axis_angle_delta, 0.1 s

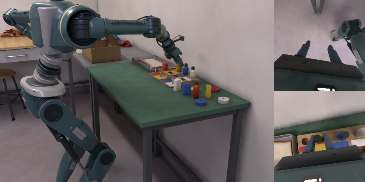R 685 -114 852, 57 -6 -82, -13 -99 -1, 29. L 128 396 702, 8 -3 -100, -31 -95 1, 60. Base. Camera -447 -1420 1305, 51 79 -34, 84 -54 -1

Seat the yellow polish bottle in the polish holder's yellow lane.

right position: 0.0 0.0 -0.2; gripper: 2.5
left position: 0.0 0.0 0.0
base: 0.0 0.0 0.0
